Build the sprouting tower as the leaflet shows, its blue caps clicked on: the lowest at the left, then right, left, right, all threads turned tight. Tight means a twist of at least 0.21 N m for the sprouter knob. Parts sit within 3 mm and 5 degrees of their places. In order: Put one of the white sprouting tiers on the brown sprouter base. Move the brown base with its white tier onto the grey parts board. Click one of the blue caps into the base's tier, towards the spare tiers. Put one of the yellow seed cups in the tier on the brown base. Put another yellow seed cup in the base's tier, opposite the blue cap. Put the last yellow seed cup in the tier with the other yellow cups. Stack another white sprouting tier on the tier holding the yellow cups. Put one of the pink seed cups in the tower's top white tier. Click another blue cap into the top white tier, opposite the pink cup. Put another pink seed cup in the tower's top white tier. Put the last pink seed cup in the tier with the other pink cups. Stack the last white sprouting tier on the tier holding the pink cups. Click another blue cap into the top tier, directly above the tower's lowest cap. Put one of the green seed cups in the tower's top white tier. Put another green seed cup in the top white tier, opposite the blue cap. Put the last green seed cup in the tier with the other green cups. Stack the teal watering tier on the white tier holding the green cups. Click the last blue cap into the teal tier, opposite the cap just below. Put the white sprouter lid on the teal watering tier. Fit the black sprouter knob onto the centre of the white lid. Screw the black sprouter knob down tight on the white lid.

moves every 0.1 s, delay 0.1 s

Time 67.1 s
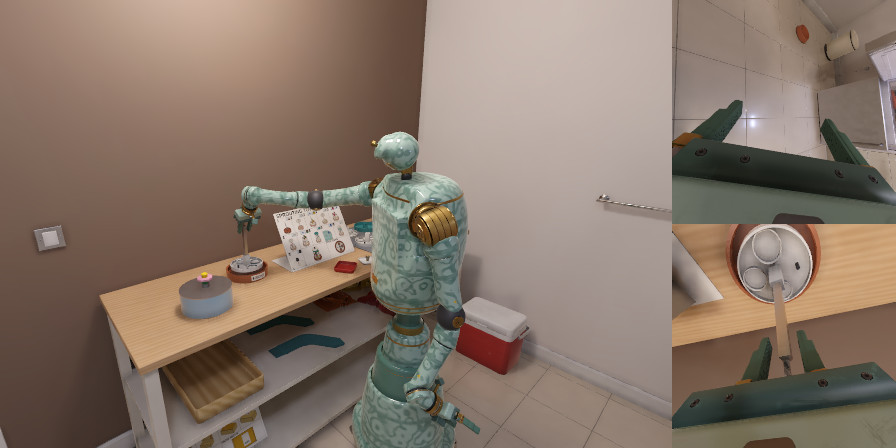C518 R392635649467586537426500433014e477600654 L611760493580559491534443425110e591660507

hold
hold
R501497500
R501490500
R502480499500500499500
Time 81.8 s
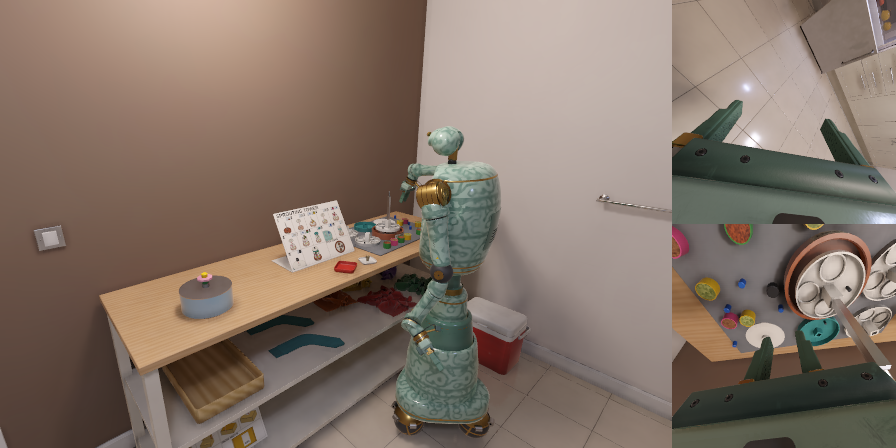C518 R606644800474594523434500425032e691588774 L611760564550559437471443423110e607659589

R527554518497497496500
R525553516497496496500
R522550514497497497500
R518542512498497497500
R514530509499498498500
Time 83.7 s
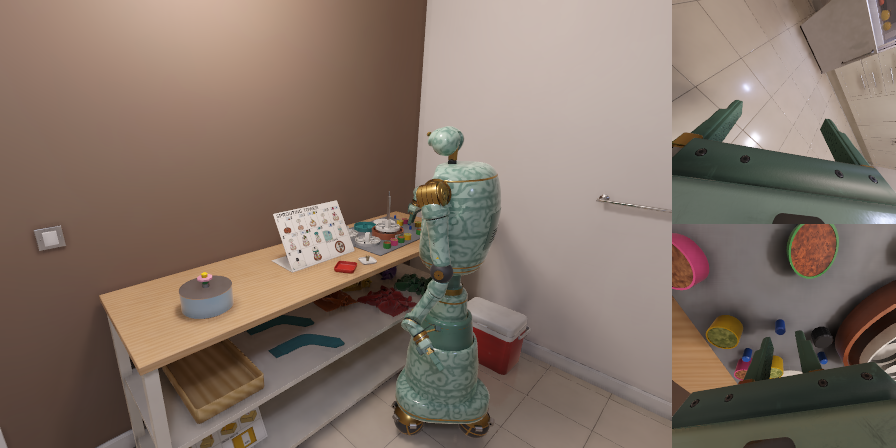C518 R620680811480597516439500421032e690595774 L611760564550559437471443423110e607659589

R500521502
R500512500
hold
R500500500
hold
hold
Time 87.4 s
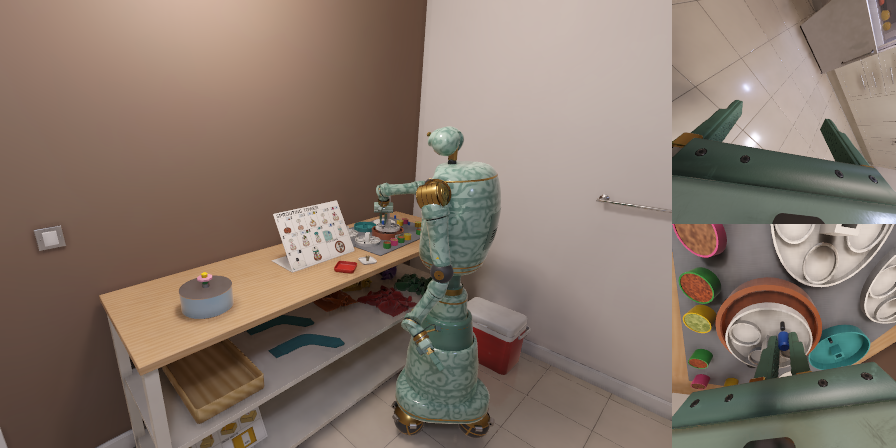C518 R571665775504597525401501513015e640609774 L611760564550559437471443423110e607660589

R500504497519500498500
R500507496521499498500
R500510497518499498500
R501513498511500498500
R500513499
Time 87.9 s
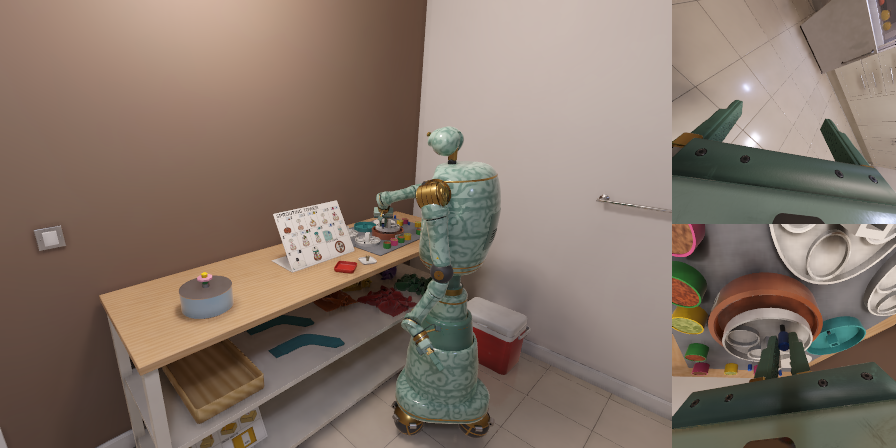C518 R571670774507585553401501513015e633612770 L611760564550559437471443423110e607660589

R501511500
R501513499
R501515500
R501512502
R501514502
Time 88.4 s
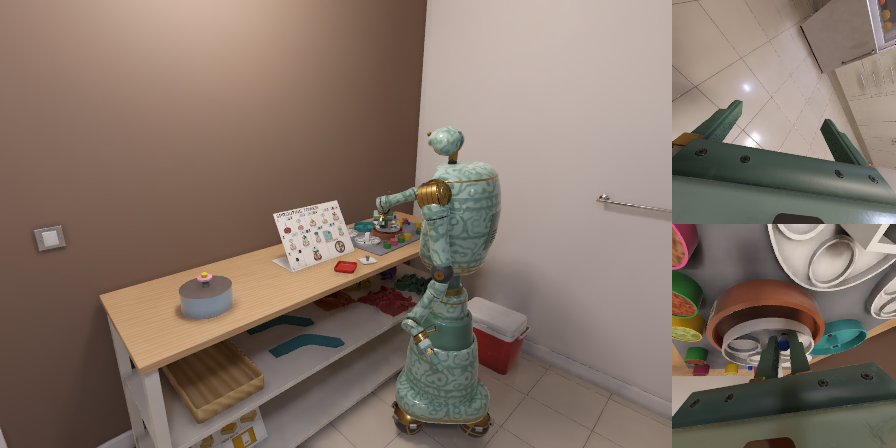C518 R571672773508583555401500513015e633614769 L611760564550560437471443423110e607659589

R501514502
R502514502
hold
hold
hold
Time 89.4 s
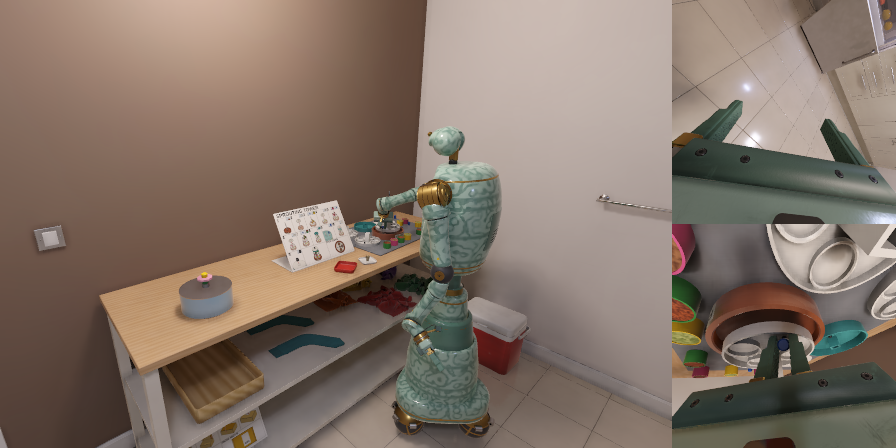C518 R571673773507583556401499513015e633615769 L611760564550560437471443423110e607659589

hold
R502508503497499499500
R502502503497499499510
R501501503497500499509
hold
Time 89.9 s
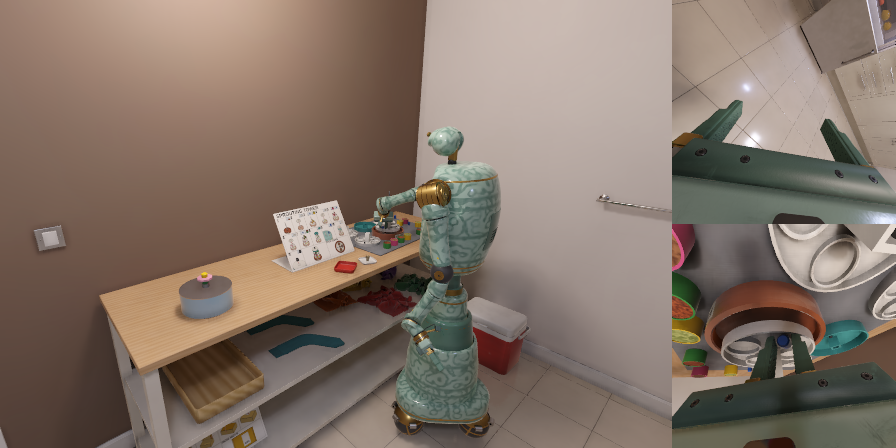C518 R571673774507583555401500513023e633614769 L611760564550559437471443423110e607660589

hold
R499500499
R500495501
R500490502
R500486503
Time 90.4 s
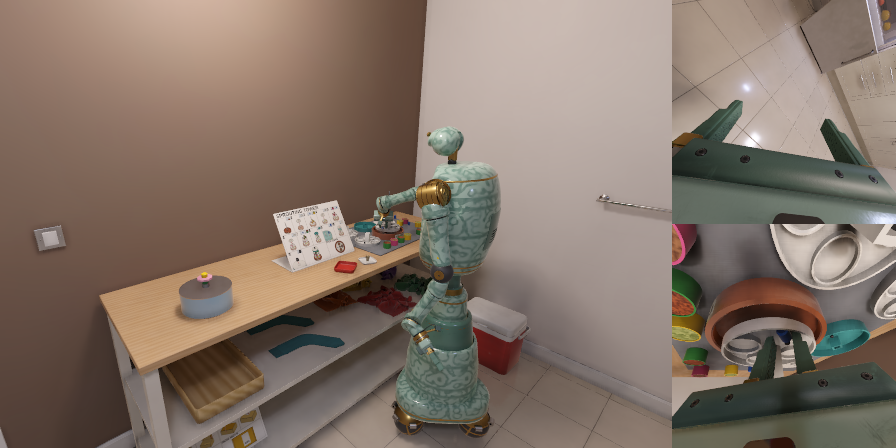C518 R571672774508584553401501513024e634614770 L611760565550559437471443423110e607660589

R501486503
R501491502
hold
hold
R500500500500500500476
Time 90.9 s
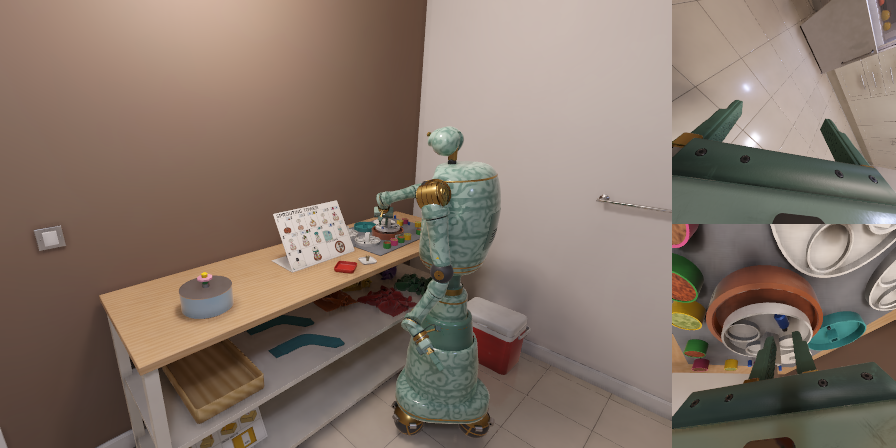C518 R571667775507584553401501513024e634611771 L611760564550559437471443423110e607659589

hold
hold
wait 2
R500502500
R500505500
R500507500
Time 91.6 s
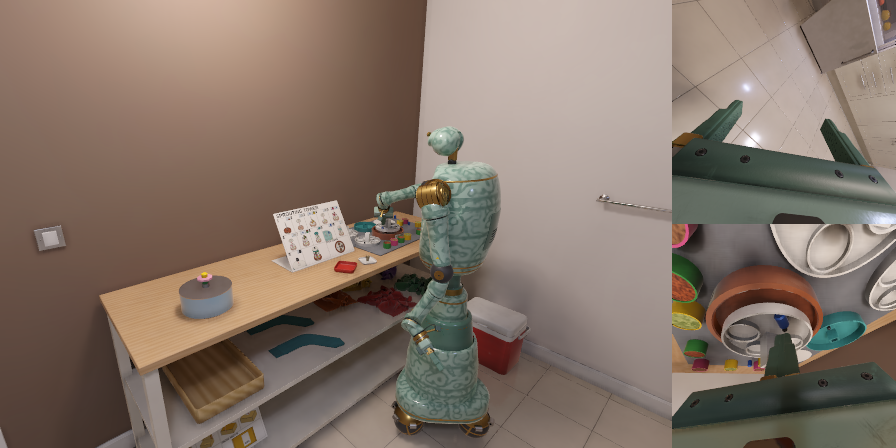C518 R571668775507584553401501513000e634612771 L611760564550559437471443423110e607659589

R501507500
R501507500
R500507499
R500508499
R500510499
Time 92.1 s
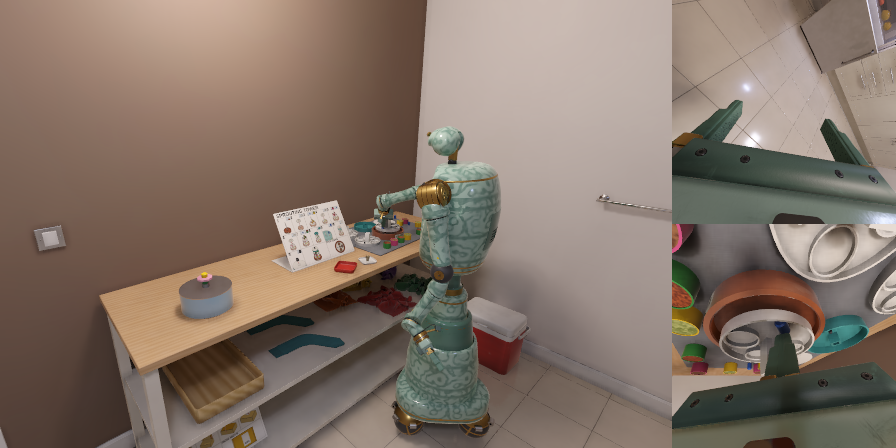C518 R571670775507584554401500513000e634613770 L611760564550560437471443423110e607659589

hold
hold
R501512499
R501514499
R500515499
hold
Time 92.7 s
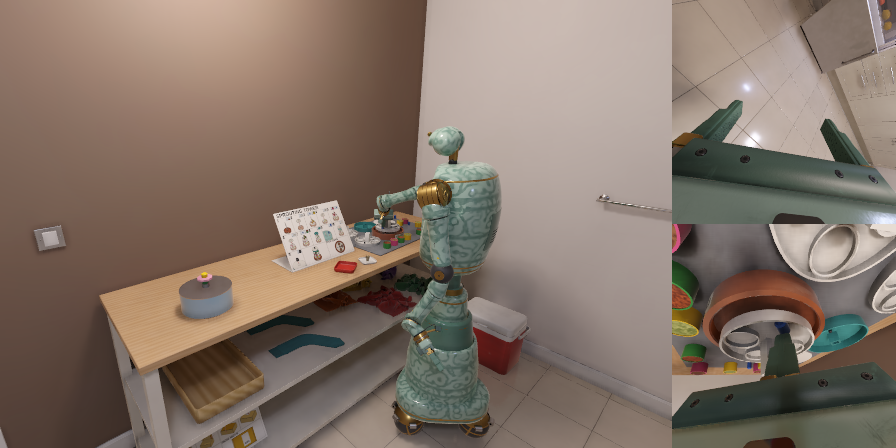C518 R571670775507583555401500513000e634613770 L611760564550560437471443423110e607659589

hold
R500516499
R500518499
hold
hold
hold
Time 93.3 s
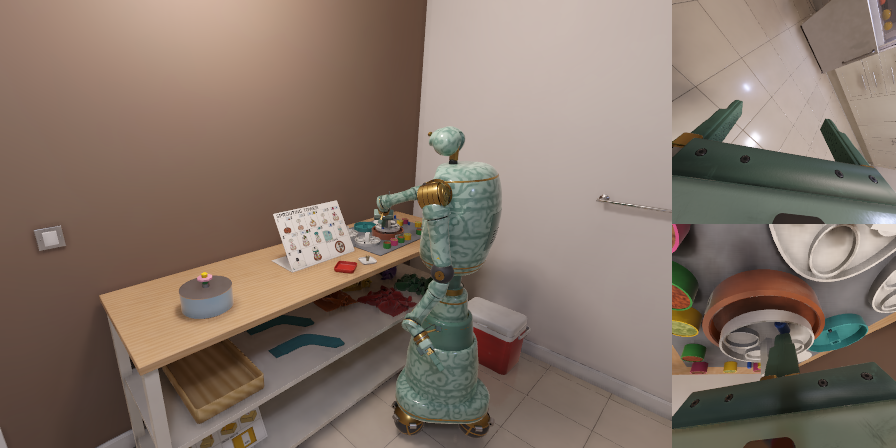C518 R571670775507583555401500513000e634613770 L611760564550560437471443423110e607659589

R500510499498500499500
R500501499
R499492499498499500500
R499483498496498501532
R500479496488496501500
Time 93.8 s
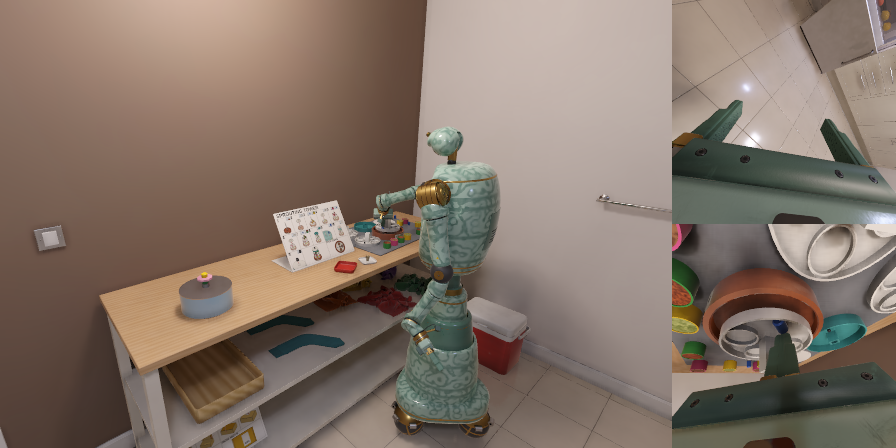C518 R571668775507584554401501512000e634613770 L611760565550559437471443423110e607660589

R499481495480493501500
R499485495475491501500
R499488495476492501500
R499492496485495501500
hold
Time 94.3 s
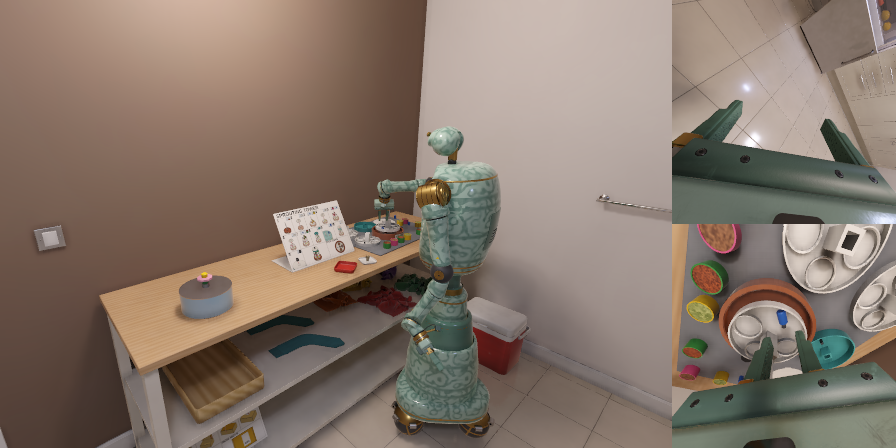C518 R570659772500598521400500499032e641607775 L611760565550559437471443423110e607659589

hold
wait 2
R501500500
R501504501500501500488
R501510504499502500500
R501516506498503500500
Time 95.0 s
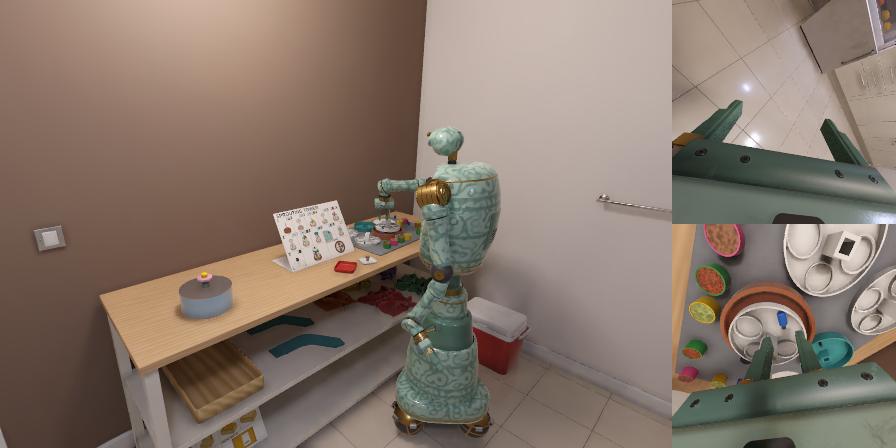C518 R570660773500598520400500499032e642607775 L611760564550559437471443423110e607659589

R501519507498503500500
R501519505498502500500
R501516502499501500500
R501511500
R500505500
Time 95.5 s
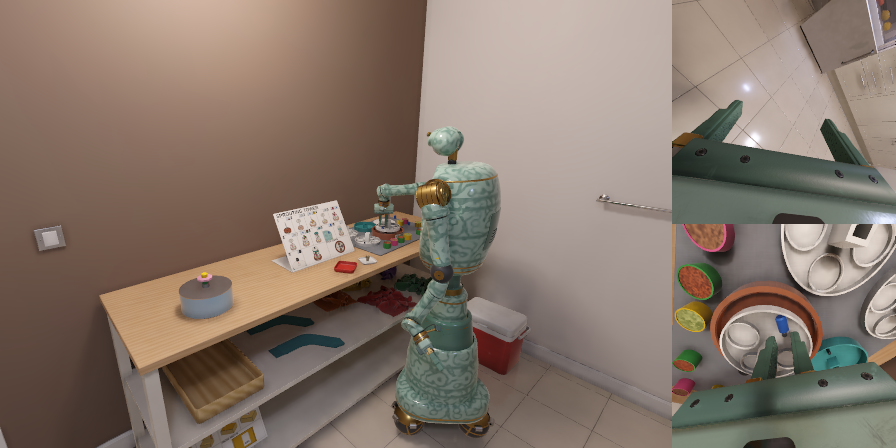C518 R571670775501599517400501503020e642612773 L611760564550559437471443423110e607660589

R500501500
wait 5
R501500500
hold
hold
R500500500
hold
R499502500
R498504500
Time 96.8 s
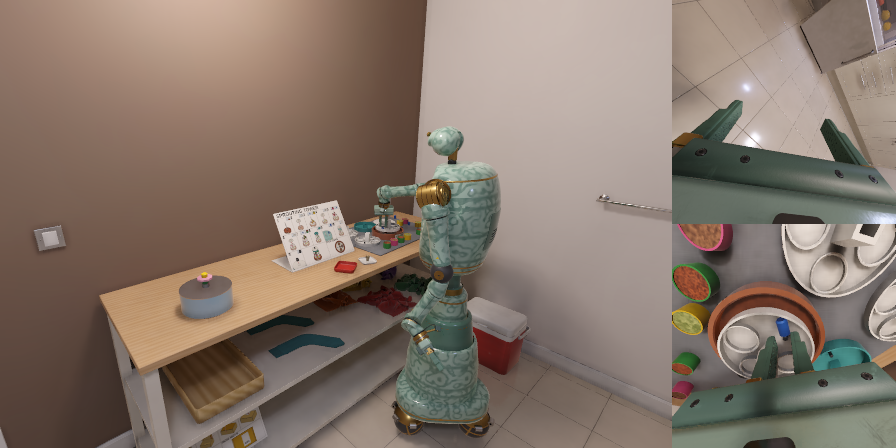C518 R571671775501599517400500503020e642612773 L611760564550559437471443423110e607660589

R499505500
R500505500
R500504500
R500504499
R500504499
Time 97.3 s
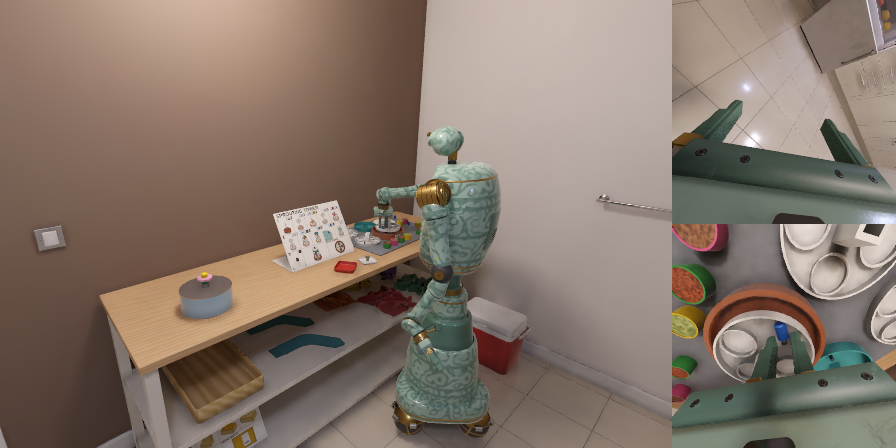C518 R570673776501599517400500503020e642613772 L611760564550559437471443423110e607660589

R500504500
hold
R500501500
hold
hold
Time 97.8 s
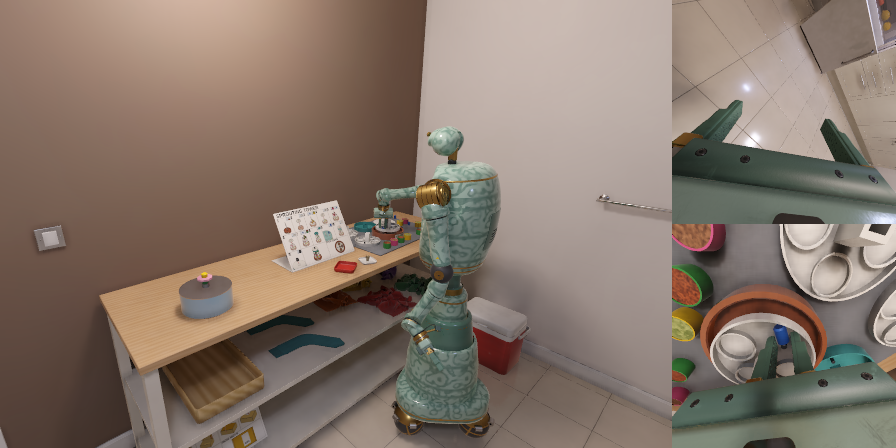C518 R570675776501599517400500503020e642614772 L611760564550559437471443423110e607660589

R500499499500500500480
hold
hold
R501500500
R501498500
R500489500
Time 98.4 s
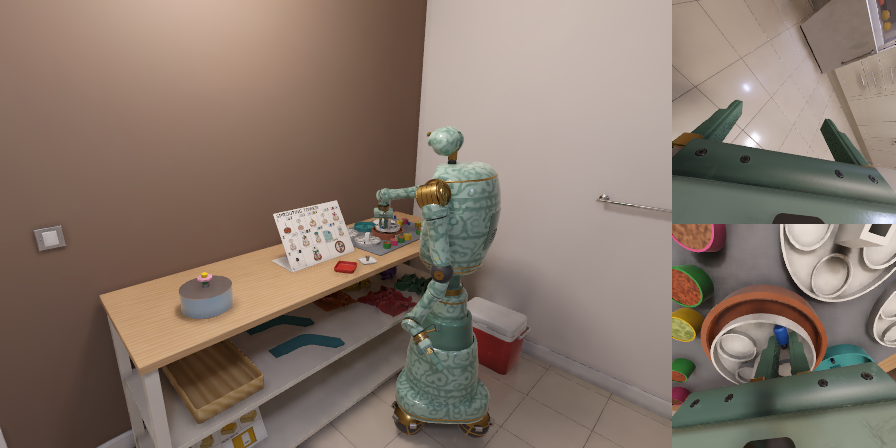C518 R571674775501599517400500503014e642614772 L611760564550559437471443423110e607660589

R501479498500499500500
R507473488500495500500
R515471478500491500500
R529473480500489500500
R541479491500489499500
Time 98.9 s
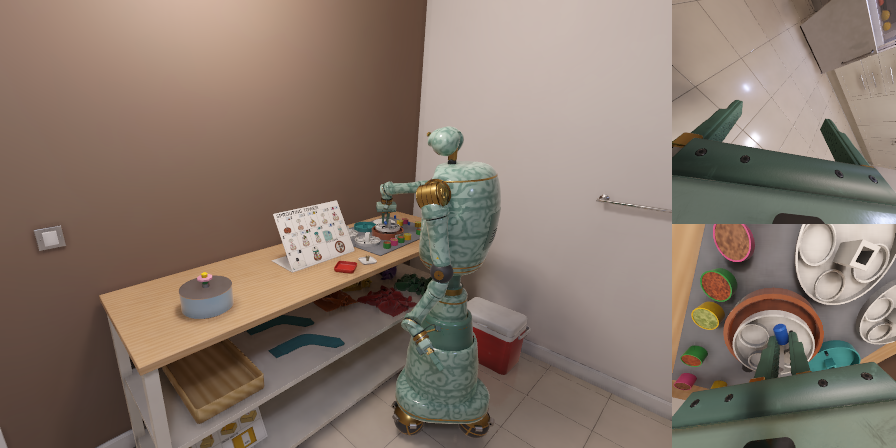C518 R577661769498598518400500492014e648607776 L611760564550559437471443423110e607660589

R547492509499492499500
R547504524499495499500
R544514532500496499500
R541520533500496499500
R537526531500494500500
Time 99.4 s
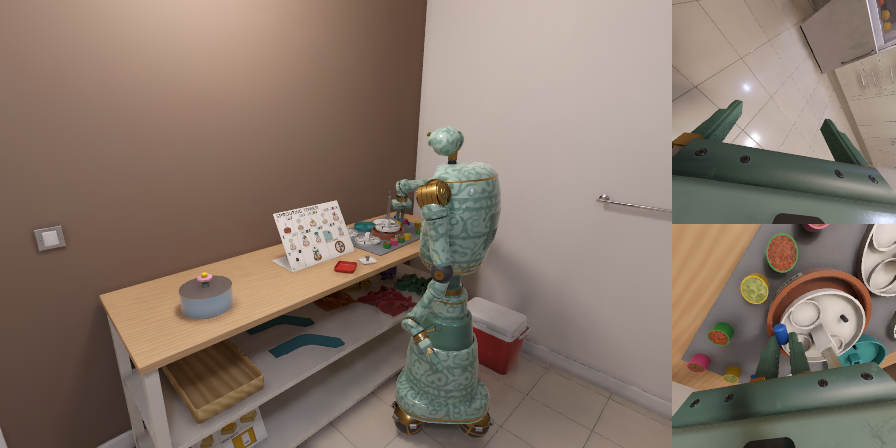C518 R600664780497599517402501481014e673602777 L611760564550559437471443423110e607660589

R534530527500491500500
R527532518500488500500
R520531509500487500500
R511527502500490500500
R504522499
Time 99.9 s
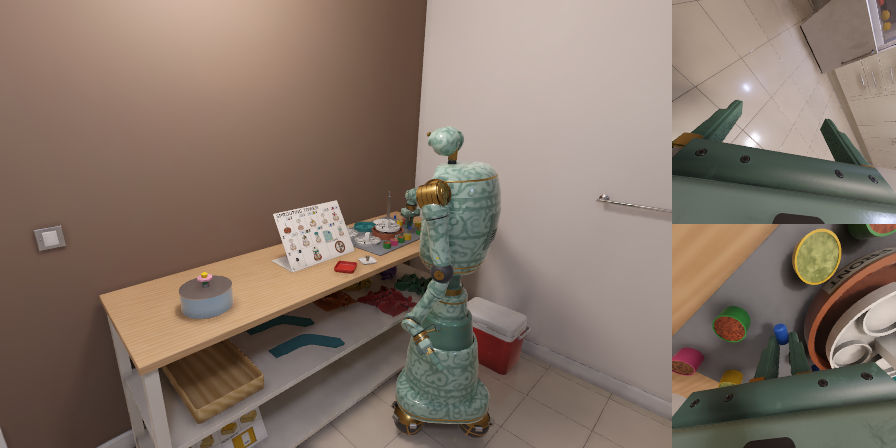C518 R613680788494599516407500462014e684601775 L611760564550559437471443423110e607660589

R500512499
hold
R500499500
hold
R500500500
R500502500
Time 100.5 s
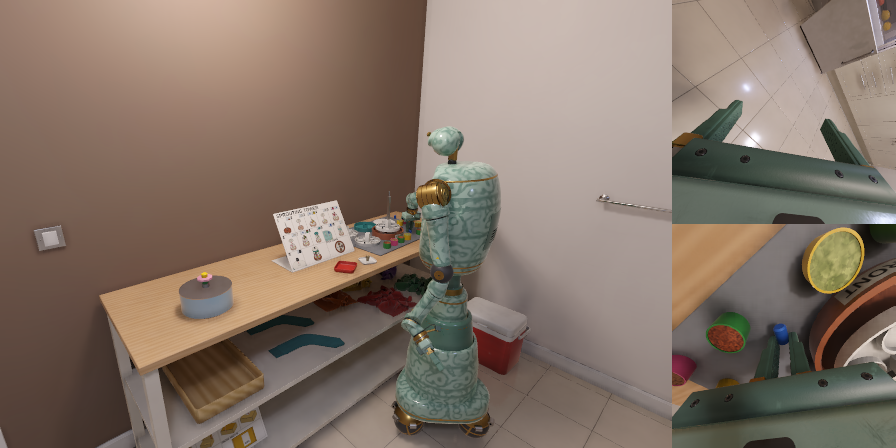C518 R613684788494599516408500462014e683602775 L611760564550559437471443423110e607660589

R500504499
R500505499
R500505500
R500504500
R500503499
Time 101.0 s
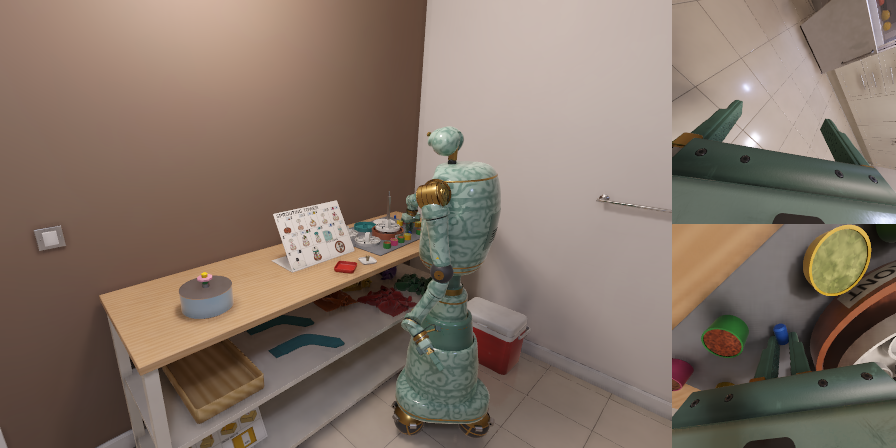C518 R613686788494599516408500462014e683603775 L611760564550559437471443423110e607660589

R500503499
R501503500
R501503500
R500503500
R500500500
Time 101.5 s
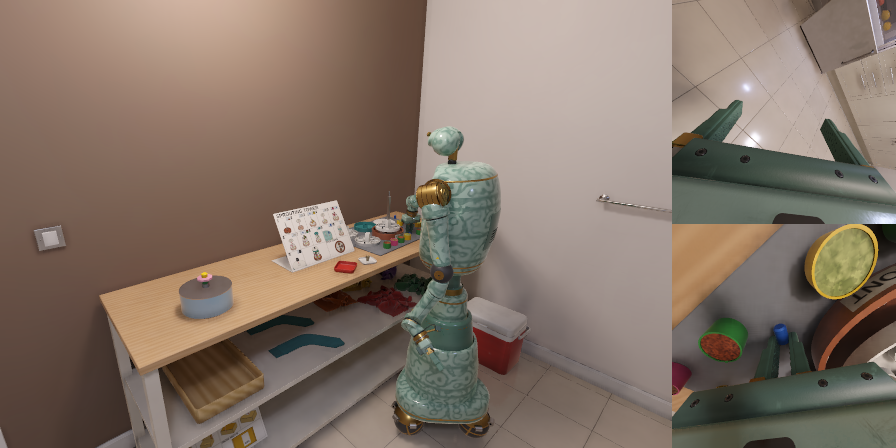C518 R613687788494599516408500462014e683604774 L611760564550559437471443423110e607659589

hold
hold
hold
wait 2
R500500500500500500512
hold
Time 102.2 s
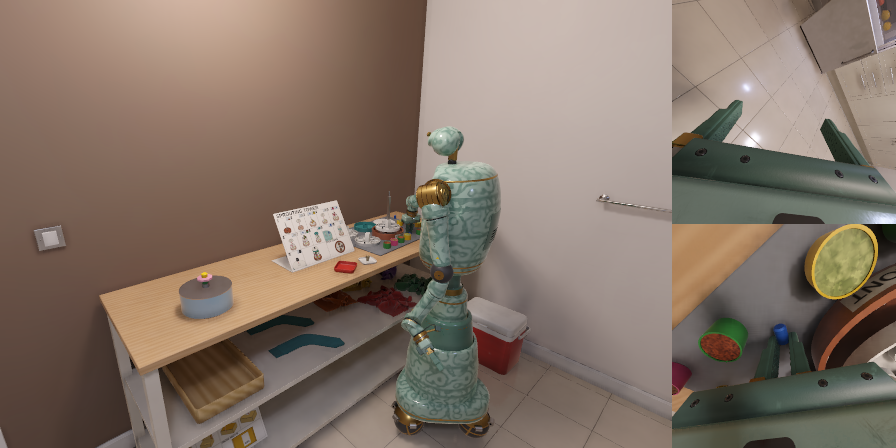C518 R613687788494599516408500462017e683604774 L611760564550559437471443423110e607660589

hold
hold
R500498500
R500488500500499500500
R500479499499496500500
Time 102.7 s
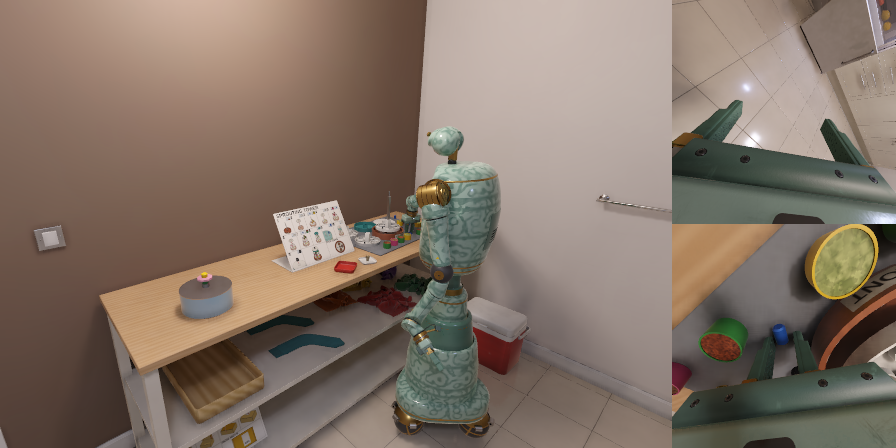C518 R613687788494599516408500462026e683603774 L611760564550559437471443423110e607660589

R500482498497489499500
R500491497495482497500
R501496497493477495500
R502496496492474494500
R502494496493472493500
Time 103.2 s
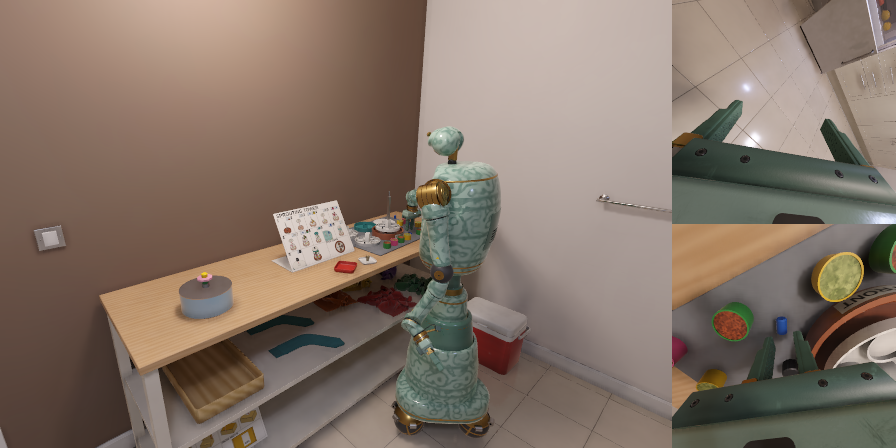C518 R614680787496600506423500437026e683601775 L611760564550559437471443423110e607660589

R503494496494472493500
R504494496494472492500
R503494496495471491500
R503495497496471490500
R504495498497471490500
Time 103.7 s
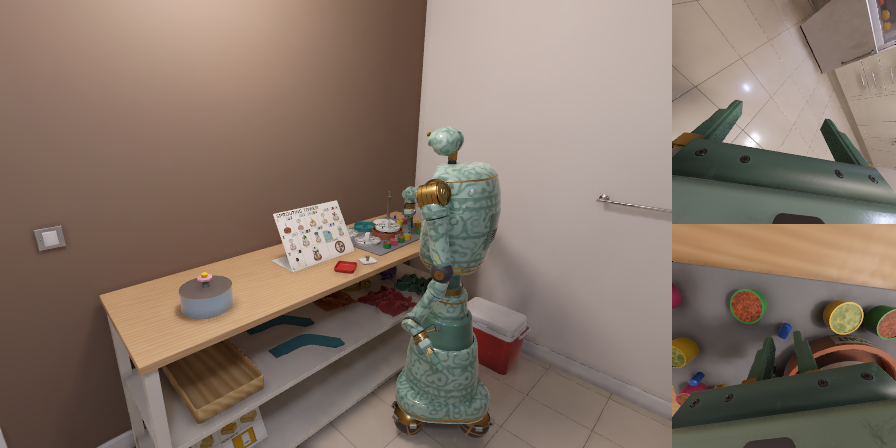C518 R615677785508600497460500408026e679602776 L611760564550559437471443423110e607660589

R504494499498472490500
R504494499500472490500
R504495499501471490500
R503495499502471490500
R503496500502472490500
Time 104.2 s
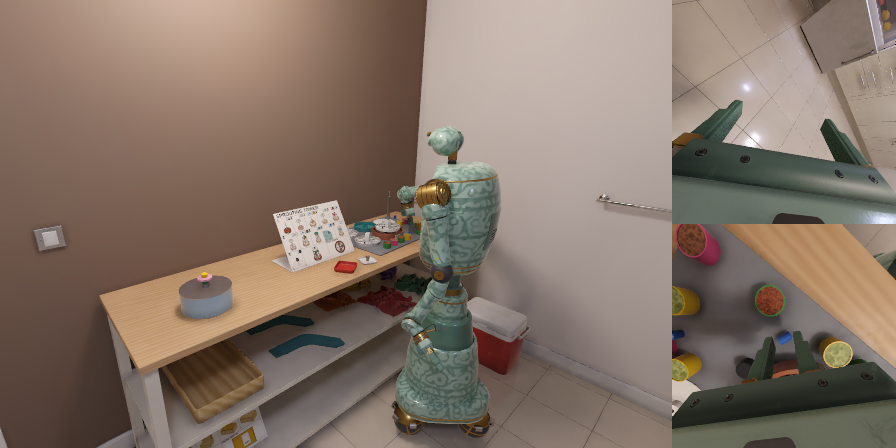C518 R617675784526596504513500401026e673605777 L611760564550559437471443423110e607660589

R502496500503472491500
R502496501505471491500
R501497501506471491500
R501498501507471492500
R500499501507472493500
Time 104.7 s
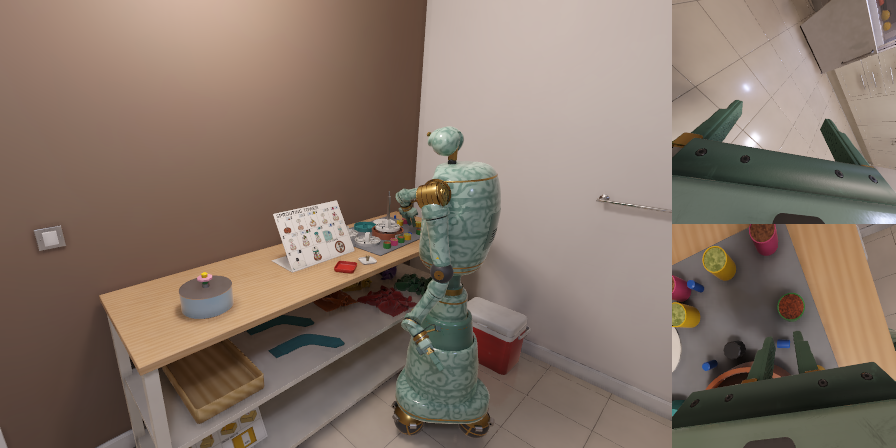C518 R618673784535590527562500421026e669607777 L611760564550559437471443423110e607660589

R500500501508472494500
R499501501508472495500
R499502501509472496500
R498503500509472497500
R497504500509472498500
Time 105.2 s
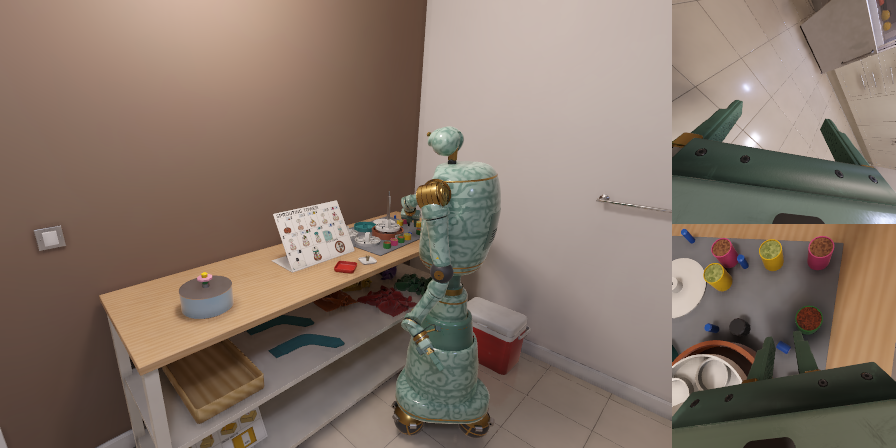C518 R618673785522580556593500463026e672609775 L611760564550559437471443423110e607660589

R497505500509473499500
R496507500509474500500
R496508499509474500500
R496509498508476501500
R496509499507479502500
